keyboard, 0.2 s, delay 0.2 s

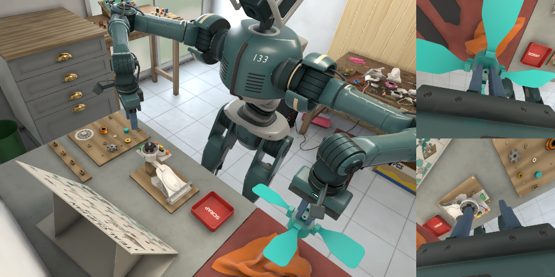R -217 588 727, 0 100 0, -46 0 89, 51. L 264 539 348, 0 100 1, -74 -1 67, 13. Base. Camera 1615, 5 67 74, 100 -7 0

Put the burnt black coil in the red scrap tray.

R> d18 f16 s11 q2 L> x13
